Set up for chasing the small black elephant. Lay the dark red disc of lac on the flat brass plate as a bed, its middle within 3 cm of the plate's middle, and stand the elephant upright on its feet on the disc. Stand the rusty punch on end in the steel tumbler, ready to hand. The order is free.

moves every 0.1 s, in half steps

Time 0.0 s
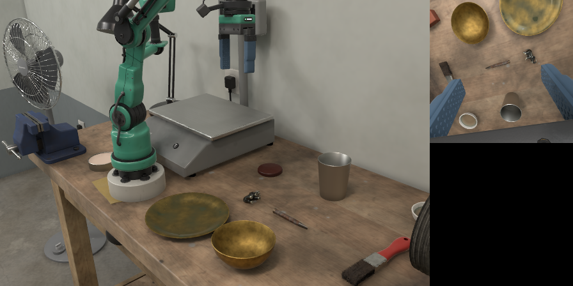C523 R505556472496599485450511586076

R500500500500500500460
R503508501500494500500
R506522500497484499500
R513546501494466500500
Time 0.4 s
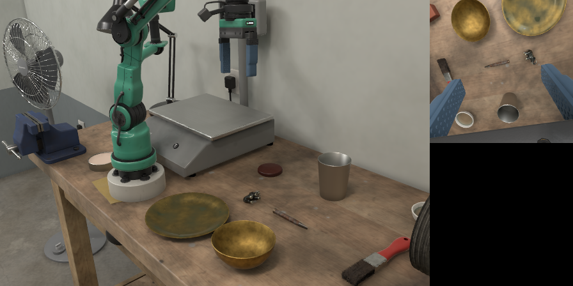C523 R506559472497599484444512582068

R520574503489448500500
R527598504487432501500
R532616505484418502500
R534622506478412504500
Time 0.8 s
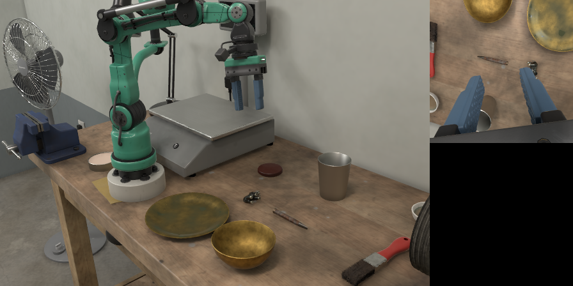C523 R511577473505597476415517550036

R534628506477410507500
R534628506475412508500
R537628507471412509500
R535624508472418511500
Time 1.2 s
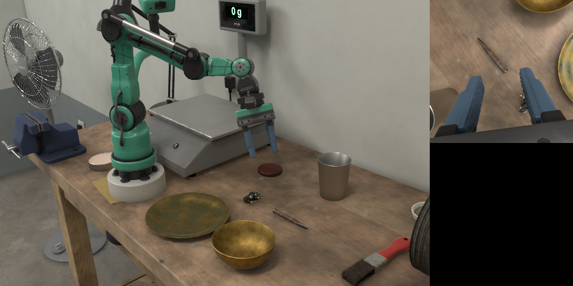C523 R519606474520591465403514480036

R532622505472422511500
R529610502474436510500
R521592498479454508500
R514568499490472506500
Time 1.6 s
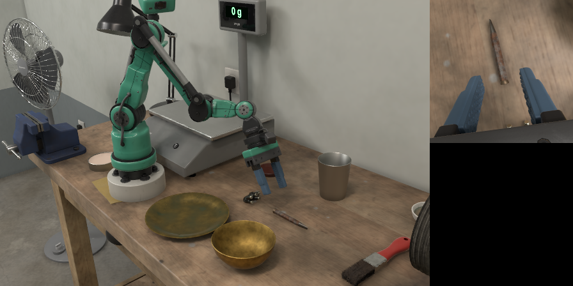C523 R525626474529587460417502444036

R509544496494486502500
R503522497
R501508497500500500500
hold
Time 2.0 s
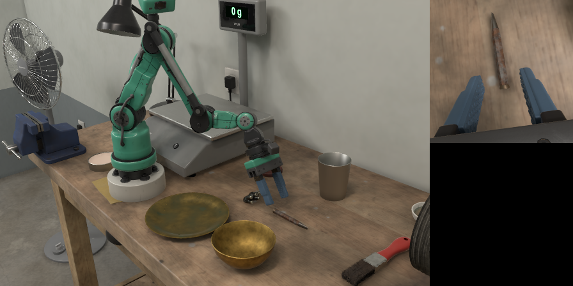C523 R526632474531586460421500439036

R500500500
hold
R500504500
R504514499500502500500
R507524495
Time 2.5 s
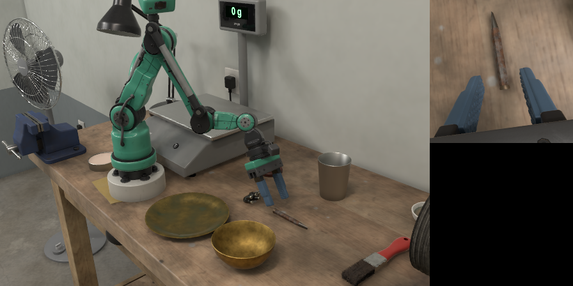C523 R526633473530586460421500439036

R508534493500502500500
R506532493
R505522496
R501510497
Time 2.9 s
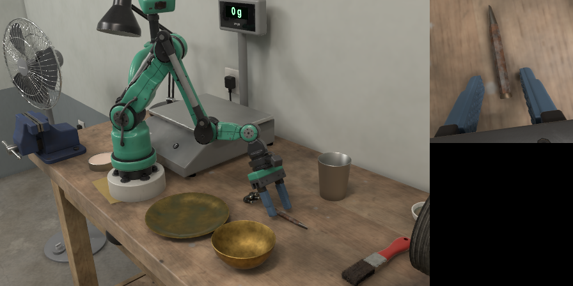C523 R527639472530586460420500440036

hold
R500500500
R500500500500502500470
hold
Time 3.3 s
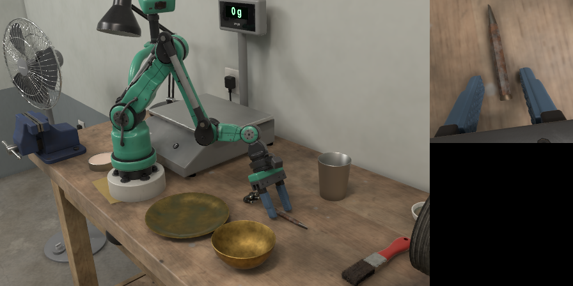C523 R527639472530586460420500441034

R500500500500500500500
hold
hold
hold
R500492500
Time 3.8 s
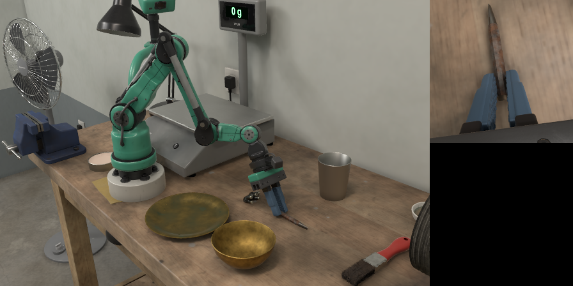C523 R527639472530586460420500440010

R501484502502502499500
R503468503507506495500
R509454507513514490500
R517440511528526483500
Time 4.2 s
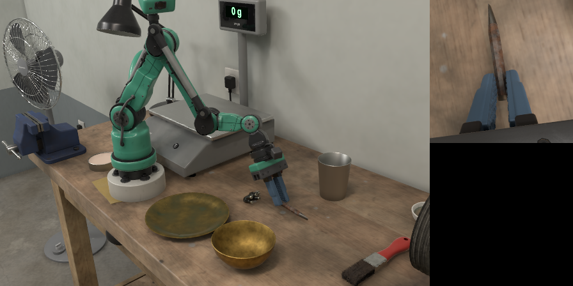C523 R528633473531587463417505444010

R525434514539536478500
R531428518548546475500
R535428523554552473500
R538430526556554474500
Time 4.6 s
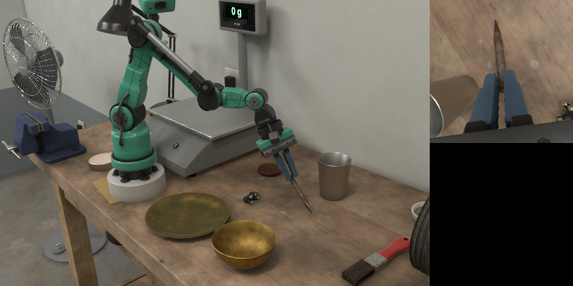C523 R535617477539591484408536485002

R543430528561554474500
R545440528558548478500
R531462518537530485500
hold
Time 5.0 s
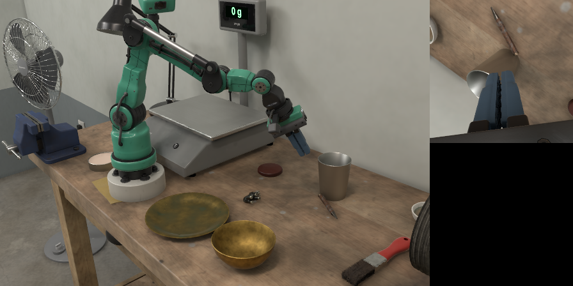C523 R542607482548588501414546522002

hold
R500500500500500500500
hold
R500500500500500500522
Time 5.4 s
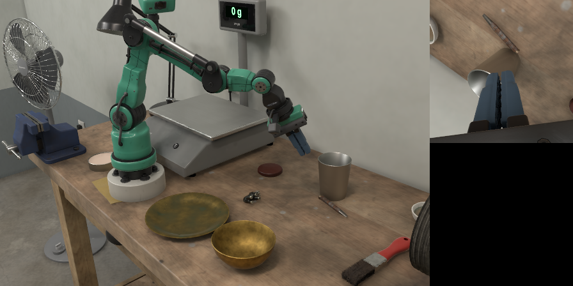C523 R542607482548588501415546523002

R503506497497494503500
R510514492495488508500
R518526486489476517500
R529538480484462525500
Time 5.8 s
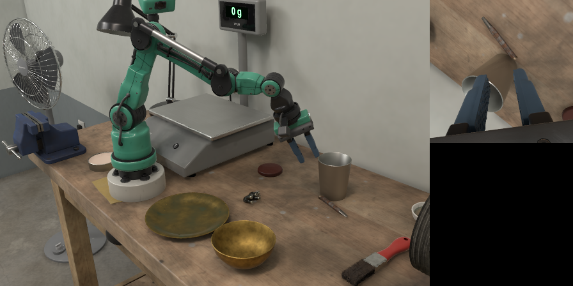C523 R544610480542591502410542514024

R537550473483450533500
R543556468482444537500
R545560472485446534500
R543560477490454530500
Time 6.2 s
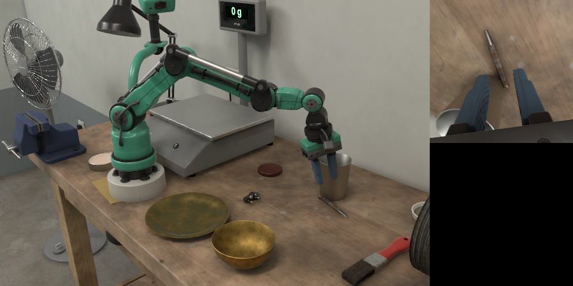C523 R552621474519598502405518475024

R535558486495470519500
R528550494498482511500
R520538501
R511526502
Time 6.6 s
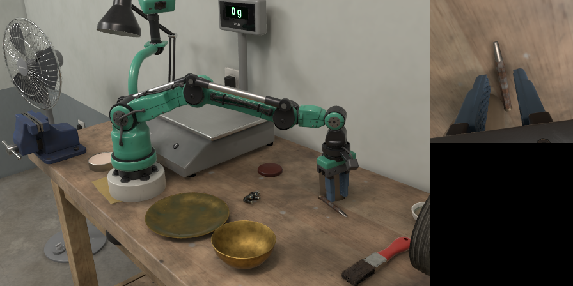C523 R559632473508600502409508460024

R505512502
R503504501
hold
hold
R500508500
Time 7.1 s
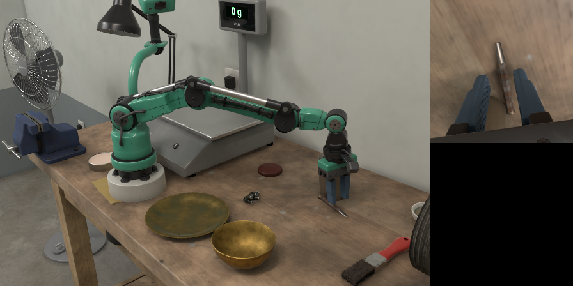C523 R559633473508600502409508460024

R502518499
R502528499500498500500
R502534499
R500528500
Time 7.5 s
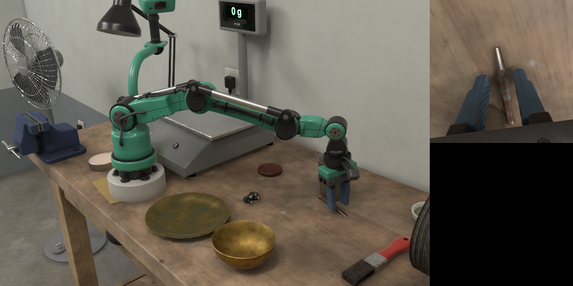C523 R559637473508600502409508459024

R500518500
hold
hold
R500500500500500500482
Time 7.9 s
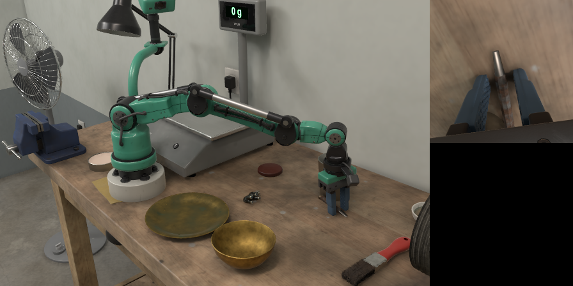C523 R560640473508600502409508459024

hold
hold
hold
hold
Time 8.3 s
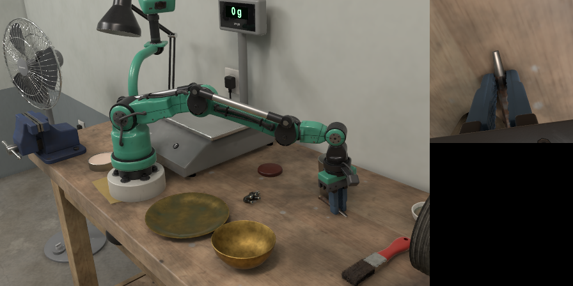C523 R560640473508600502409508459010

hold
R495496498500496500500
R487492494500490500500
R473488485500474500500
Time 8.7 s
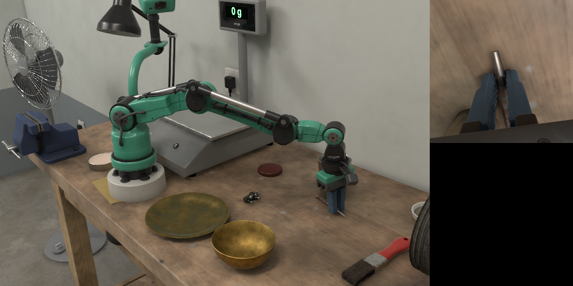C523 R558639472508600502411508455010

R462490478500460500500
R459498477500456500500
R467506483500462500500
R480508486500474500500
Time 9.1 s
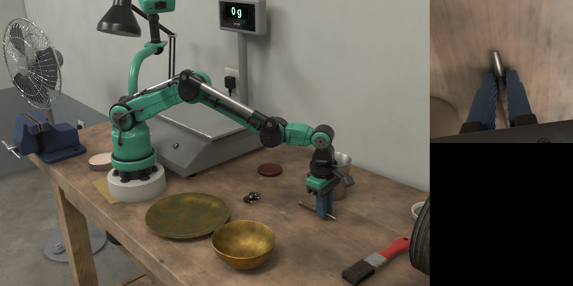C523 R550639468507600504427508432010

R493508494500490500526
R499506498
hold
hold
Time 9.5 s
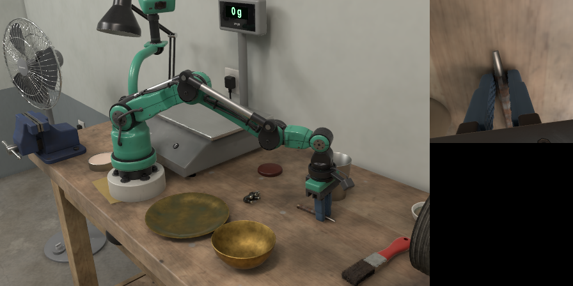C523 R550640467507600505429508430013

hold
hold
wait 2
R495494504492502497500
R489488511483504494500
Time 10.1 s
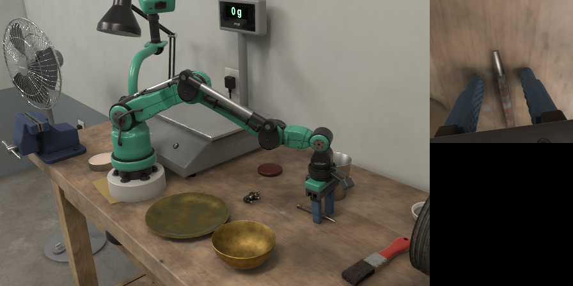C523 R550640468508600503429508430036

R480480521471504486500
R472478528461504477500
R466482533457504472500
R469492531463502471500
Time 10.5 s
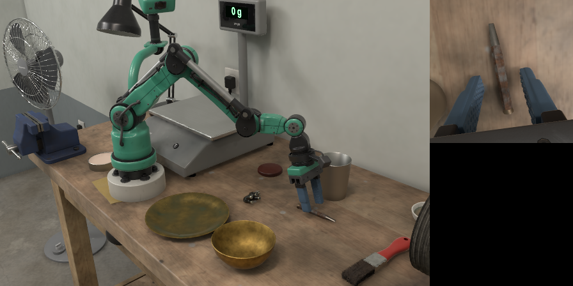C523 R544636473522595477427501432036

R481508522474498478500
R490520513486498486500
R497522503
R500516500499500498470
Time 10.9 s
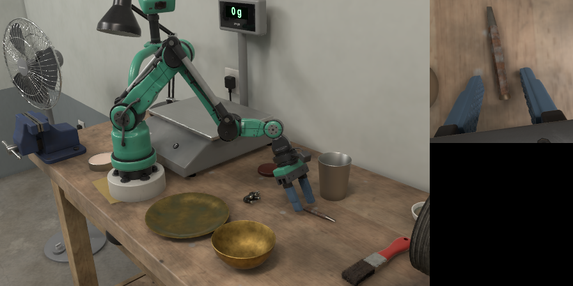C523 R542638476533588466428500431036

hold
hold
hold
hold
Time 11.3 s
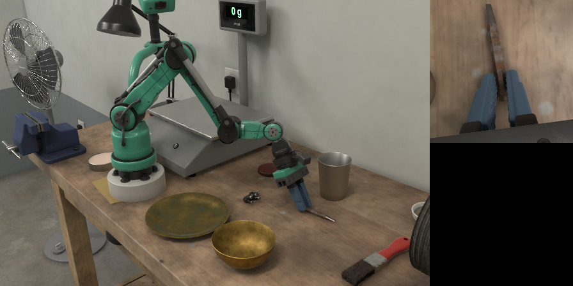C523 R542639476533588466428501431010

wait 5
R500496500
R500490500
R503476501504504499500
R503462503511512496500
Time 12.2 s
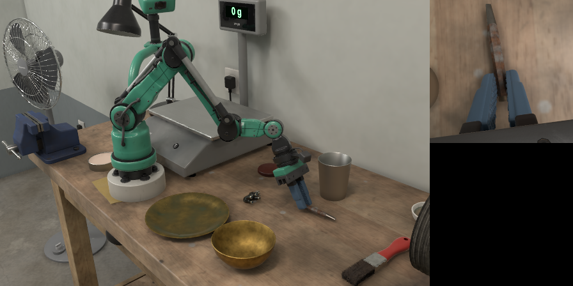C523 R542637476533588467427501432010

R507448506522522489500
R513440510534534482500
R517436515545546478500
R517434517554554475500
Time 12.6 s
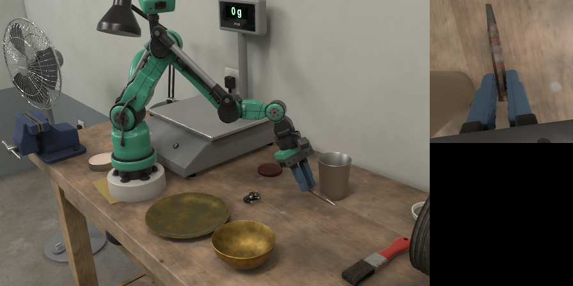C523 R544625478536591479415523452010

R521432520559558475500
R523432521560558479500
R528434521561558481500
R530438523564556482500
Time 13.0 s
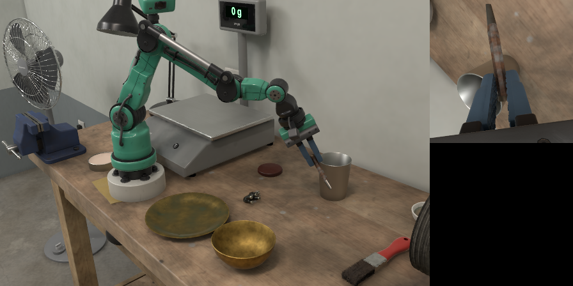C523 R549612482546589501412546505010

R534438526565554485500
R534438527566550487500
R538440530569550490500
R540446532572548491500
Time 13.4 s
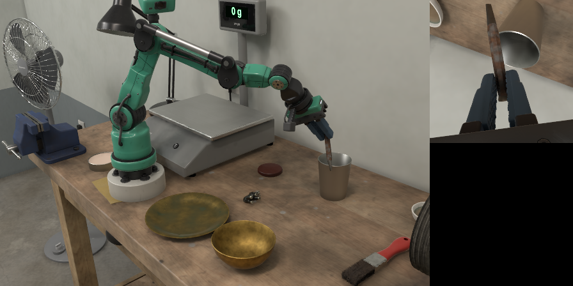C523 R556599488559578521427539557010

R542456531571542496500
R539470528564534499500
R533484524551526499500
R527494520536518499500
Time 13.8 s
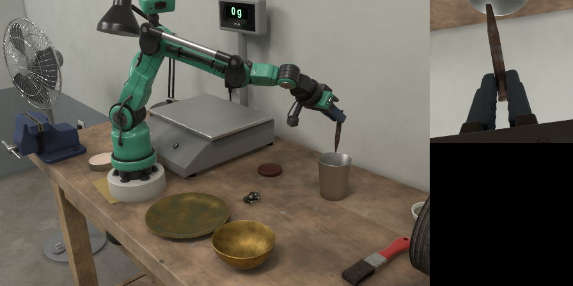C523 R564592494568564537446507584010

R515500511519508499500
hold
R500502500503500501500
R500500500
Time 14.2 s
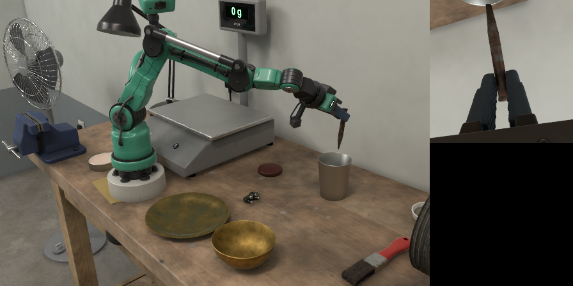C523 R566592495569560540450500586010

hold
R500508500
R500524500
R500548500
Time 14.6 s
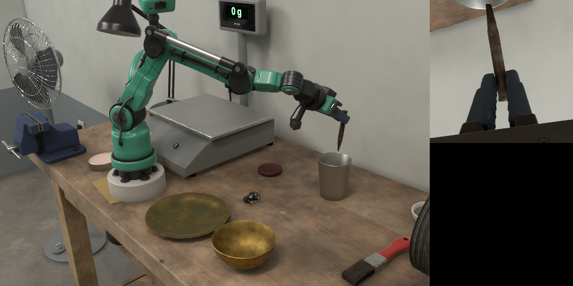C523 R566594495569560541450500586010

R500576500
R500592500
R498592501
R498578501
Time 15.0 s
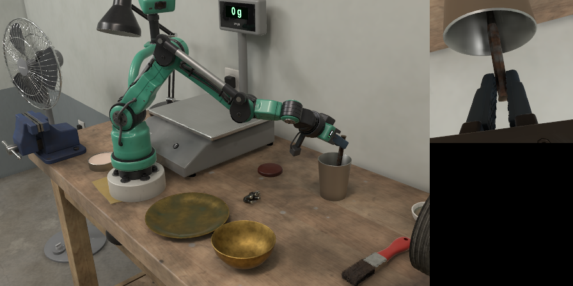C523 R566611495569560541450500586010

R500558500
R500536500
R500520500
R500508500500500500510
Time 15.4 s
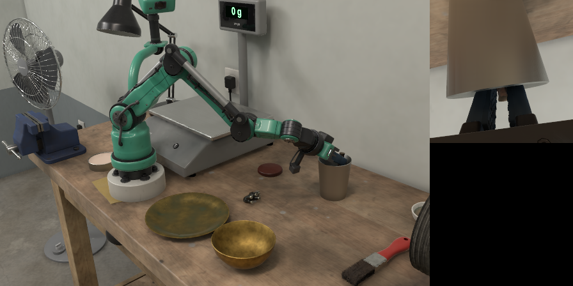C523 R566620495569560541450500586010

hold
hold
hold
hold
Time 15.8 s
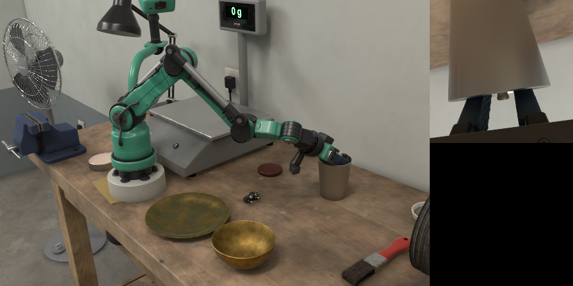C523 R566620495569560541450500586020

hold
hold
hold
R497494499
R495486498
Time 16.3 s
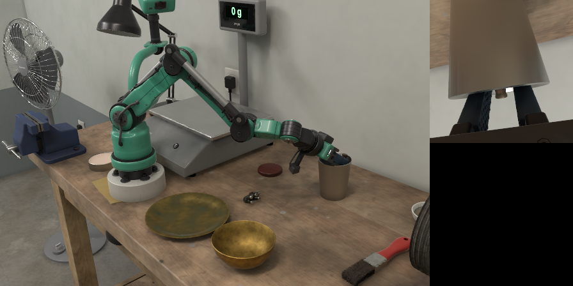C523 R565619495569560541450500586020

R489474498499502503500
R479466502500502504540
R461462515498504511540
R445468530499508520540
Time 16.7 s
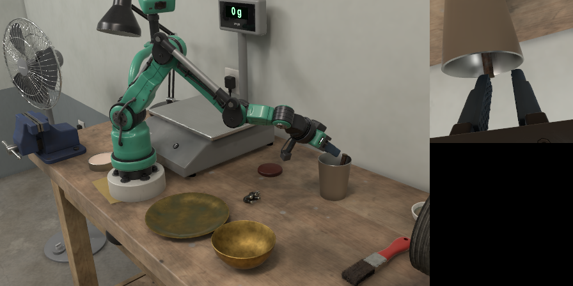C523 R561614496567563539451498587020

R428478547498512527540
R416488559495514532540
R411506563493514533520
R413524562491514531500
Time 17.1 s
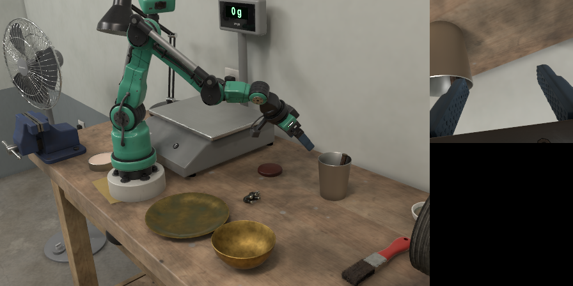C523 R543612509554579530462491592075

R414544561487514528500
R417556558486514525500
R428564552486512518500
R443564546486508514500
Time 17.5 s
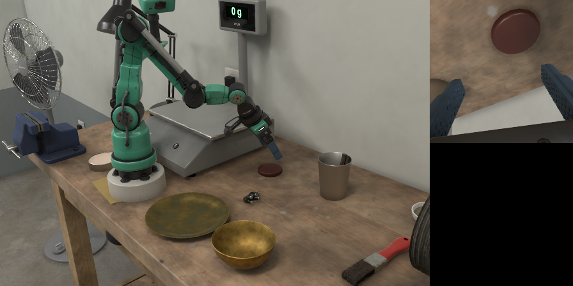C523 R528622519544588518471495596076

R463560538488506509500
R485548527491504505500
R498536516
R505522509
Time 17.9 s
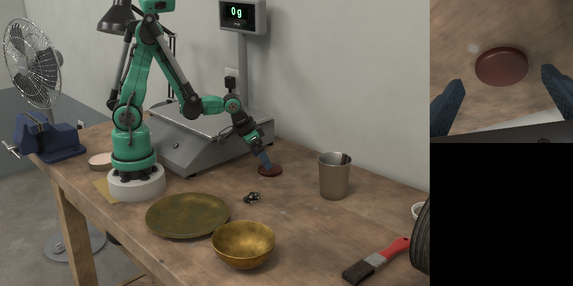C523 R524633525541591511474500597076

R507510502
hold
R500500500
hold
R501500502
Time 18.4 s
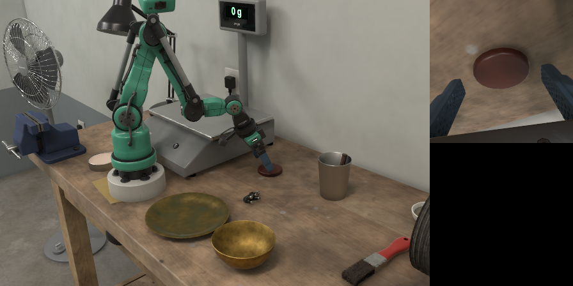C523 R524633525541591511474500597076

R507506502
R511516502
R517524504
R520528507
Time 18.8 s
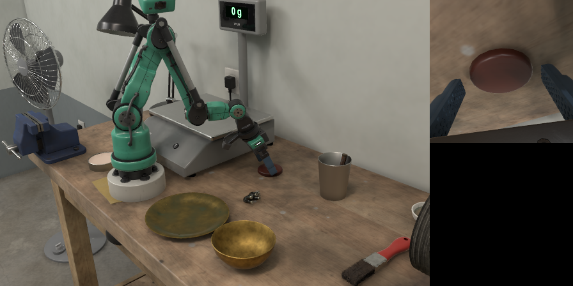C523 R527637526541591511474500597076

R517522506
R511514502
hold
hold
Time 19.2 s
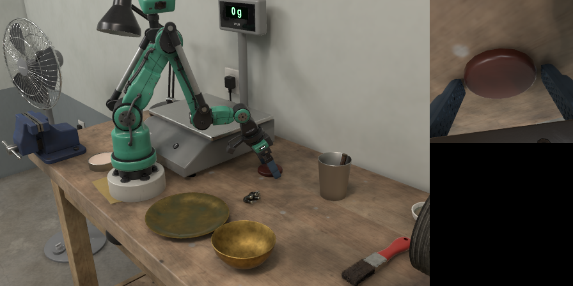C523 R529639526541591511474500597076

R500500500
R500500500500500500484
hold
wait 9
R500500500500500500490
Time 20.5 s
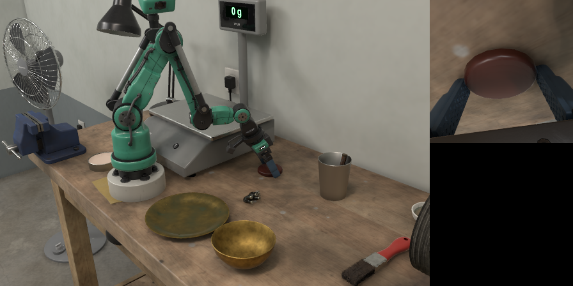C523 R529639526541591511474500597066

hold
hold
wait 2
R500492500
R497484497498498501500
